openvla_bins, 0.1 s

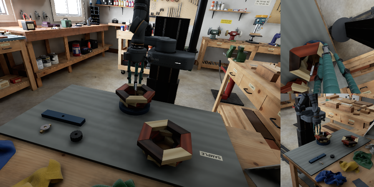R -30 -55 839, -8 88 46, -8 -47 88, 52. Base. Camera 459, 8 -88 -47

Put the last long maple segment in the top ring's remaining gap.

128 128 128 128 128 128 133 128 128 128
